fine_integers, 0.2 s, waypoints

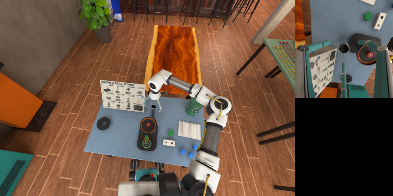R 577 -63 249, -1 1 -100, -89 45 1, 106, tips 0 -60 199, 51 29 200, -51 30 200. Base. Camera 114 -7 1110, 53 -1 -85, -2 -100 0
57715,-6327,24920,16436,-26762,-129,10581,0,-5951,19944,5119,2946,19976,-5137,2972,19963,0,0,0

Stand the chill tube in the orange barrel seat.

57721,-6325,23606,16433,-26764,-128,8934,0,-4851,19944,4219,2446,19976,-4237,2372,19963,-3,-15,-1
